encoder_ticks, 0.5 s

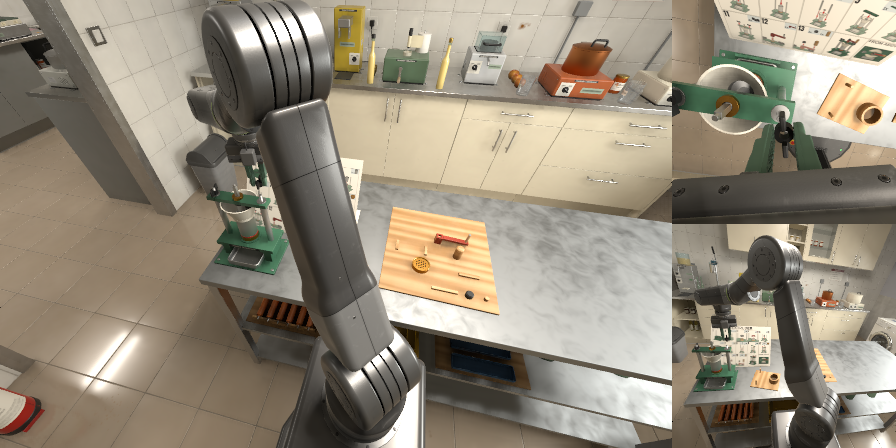R joints -50 35 70 0 75 34, 460 369 314, 0 0 -100, 26 -96 0, 20. Torso joints 538. Base. Head 13 45. Camera -90 22 762, 69 16 -71, 23 -97 0
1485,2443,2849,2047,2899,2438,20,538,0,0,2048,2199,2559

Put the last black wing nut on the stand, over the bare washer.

1480,2444,2844,2050,2902,2441,0,538,0,0,2048,2199,2559
